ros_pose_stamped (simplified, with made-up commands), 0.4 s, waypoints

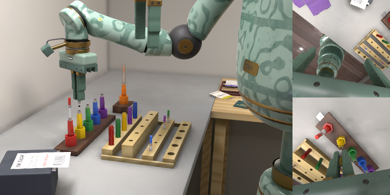R 463 -365 938, 0 0 -100, 55 -83 0, 7. L 346 -42 1139, 0 0 -100, 0 -100 0, 110. Base. Camera 506 709 1238, -20 -94 -28, -98 21 2
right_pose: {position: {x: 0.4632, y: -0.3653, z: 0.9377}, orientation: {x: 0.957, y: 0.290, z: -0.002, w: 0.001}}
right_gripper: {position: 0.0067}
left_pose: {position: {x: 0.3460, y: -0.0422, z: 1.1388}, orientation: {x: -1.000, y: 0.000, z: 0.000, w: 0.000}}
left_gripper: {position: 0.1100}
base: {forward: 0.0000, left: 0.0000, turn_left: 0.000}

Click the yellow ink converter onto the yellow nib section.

right_pose: {position: {x: 0.4637, y: -0.3656, z: 0.9290}, orientation: {x: 0.957, y: 0.290, z: -0.002, w: 0.001}}
right_gripper: {position: 0.0000}
left_pose: {position: {x: 0.3459, y: -0.0422, z: 1.1389}, orientation: {x: -1.000, y: 0.000, z: 0.000, w: 0.000}}
base: {forward: -0.0001, left: 0.0000, turn_left: 0.000}
